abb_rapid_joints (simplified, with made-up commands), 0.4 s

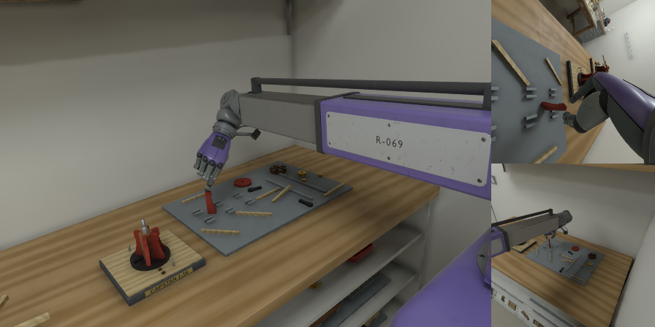R joints 8 85 283 40 -104 -150, 772 18 100, 29 31 -91, -72 69 0, 7, tips 15 29 122, 15 66 123, 6 37 87, -9 31 78, -18 32 70. Torso joints 698. Base. Camera 7 442 498, 75 -54 -37, -61 -79 -7
MoveAbsJ [8.4,85.5,283.4,40.0,-103.9,-149.9], v10, fine, tool0;
g_MoveTo 7.5;
Set_thumb [15.3,29.0,121.5];
Set_index [15.3,66.3,122.8];
Set_middle [6.5,36.6,86.8];
Set_ring [-8.8,31.0,78.2];
Set_little [-18.4,32.3,69.9];
Set_torso [698.4];
Set_base [0.0,0.0,0.0];

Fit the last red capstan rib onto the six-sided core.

MoveAbsJ [8.0,83.9,289.4,38.5,-104.0,-152.4], v60, fine, tool0;
g_MoveTo 7.8;
Set_thumb [15.4,28.9,121.5];
Set_index [15.2,67.0,123.0];
Set_middle [6.2,35.9,86.3];
Set_ring [-8.7,30.9,77.6];
Set_little [-17.9,32.9,70.1];
Set_base [0.0,-0.1,0.0];
